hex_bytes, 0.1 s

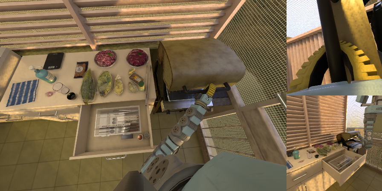R 434 543 282, 55 -20 81, -1 97 25, 0. Base. Camera 1618, 0 93 36, 100 0 0

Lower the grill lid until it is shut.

85B8EF7977D07FC7E6FFF800800800
